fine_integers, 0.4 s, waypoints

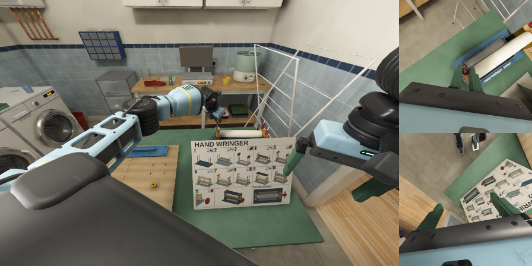R 346 -116 1193, 0 0 -100, 0 100 0, 110. L 725 234 1002, 47 -14 -87, -32 -95 -3, 15. Base. Head 27 40. Camera 105 39 1440, 68 35 -64, 45 -89 0
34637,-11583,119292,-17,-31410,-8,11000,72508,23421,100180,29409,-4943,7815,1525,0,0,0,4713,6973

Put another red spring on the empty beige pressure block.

34613,-11605,119282,-18,-31409,-8,11000,72465,23503,99834,29413,-4942,7820,739,12,-8,5,4711,6965
